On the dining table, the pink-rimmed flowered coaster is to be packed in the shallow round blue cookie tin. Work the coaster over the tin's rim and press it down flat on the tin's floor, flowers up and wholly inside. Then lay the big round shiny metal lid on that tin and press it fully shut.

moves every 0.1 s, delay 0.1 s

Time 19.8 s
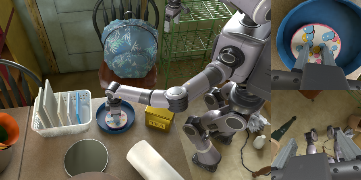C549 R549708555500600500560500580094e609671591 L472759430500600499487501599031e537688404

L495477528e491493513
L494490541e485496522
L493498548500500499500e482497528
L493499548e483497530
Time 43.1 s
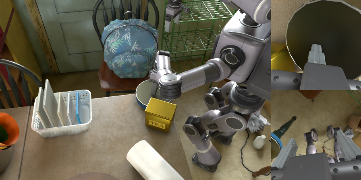C549 R550708555499600500560500580094e609671591 L520753466480593470550536579000e531681414

L494503500
L488503501
L490503501
L495503500
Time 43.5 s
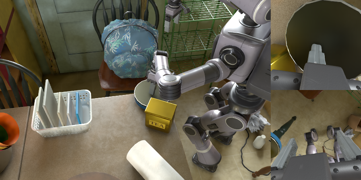C549 R549708555500600500560500580094e609671591 L517753467482594471550534579000e531681414

hold
hold
L485504499
L470504498
L464504496
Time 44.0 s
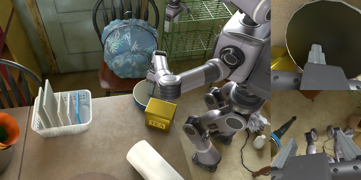C549 R549708555499600500560500580094e609671591 L514753467482594471550534579000e531681414

L464505494
L466505489
L467505484
L470505478
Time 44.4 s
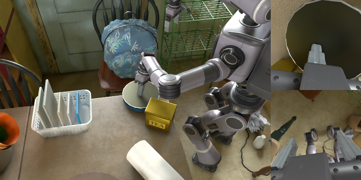C549 R549708555499600500560500580094e609671591 L500753464482594471550534580000e530682414

L472505475
L474505473
L475505472e506499491
L476505471
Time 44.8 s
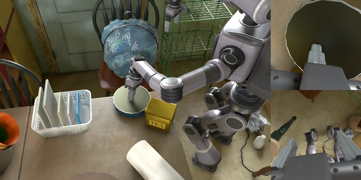C549 R549708555499600500560500580094e609671591 L488753455482594471550534580000e533683411

L476505471
L477505470
L477505471500500501500
L476505470
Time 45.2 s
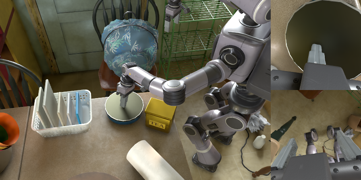C549 R549708555499600500560500580094e609671591 L479753444482594471550534580000e534683408

L477505472
L485505482
hold
L499505498
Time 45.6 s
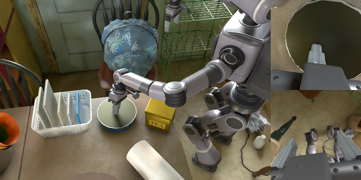C549 R549708555500600500560500580094e609671591 L470753434482594472550534580000e535684406

hold
L500502498
L500489499
L501475501499500500540
L506465510500500500540
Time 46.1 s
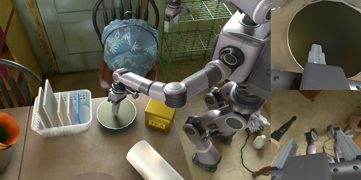C549 R549708555500600500560500580094e609671591 L470750433482594471550534580000e536684406

L511465518500500500540
L515468524500500500540e499490503
L517471527500500500540e497487506
L518471529500500500540e496490507
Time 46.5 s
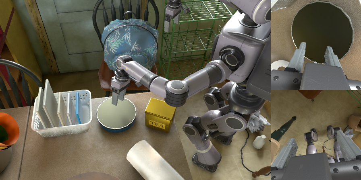C549 R549708555500600500560500580094e609671591 L475736441482594471550534580061e536681406

L517473526499500500518e495491509
L511484516
L504494506500500499500
hold
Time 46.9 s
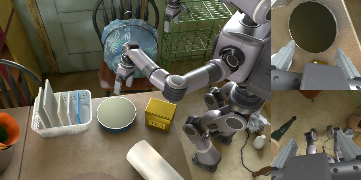C549 R549708555500600500560500580094e609671591 L481727450481594471550535579094e534677409

hold
hold
hold
hold
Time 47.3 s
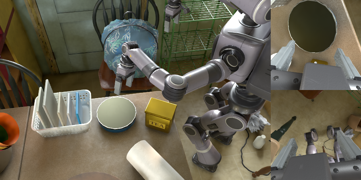C549 R549708555500600500560500580094e609671591 L481727450482594471550534580094e534677409

hold
hold
hold
hold
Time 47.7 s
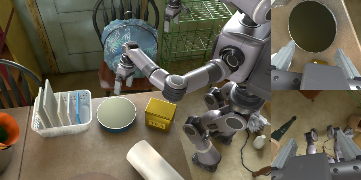C549 R549708555500600500560500580094e609671591 L481727450482594471550534580094e534677409

done
